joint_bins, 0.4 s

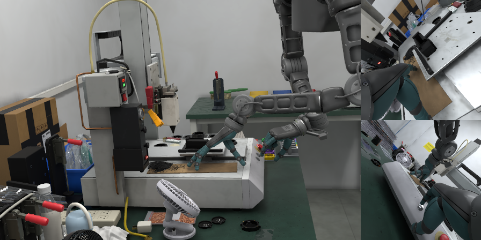R joints -7 10 -82 82 -75 -74 87, 217 64 103, 51 -13 -85, 84 29 45, 34, tips 15 13 124, 16 80 125, 6 44 74, -10 40 66. L joints -11 17 -22 103 -4 -57 12, 416 183 123, -5 18 -98, -97 25 9, 96, tips 16 28 116, 25 -132 109, 4 -153 102, -14 -125 113. Torso joints 568. Base. Camera 617 1533 629, -5 -97 -24, -99 7 -7

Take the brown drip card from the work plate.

128 128 128 128 128 128 128 91 128 128 128 128 128 128 128 128 128 128 128 128 112 135 132 140 127 132 130 255 128 128 128 128 128 128 128 128 128 128 128 128 128 128 128 128
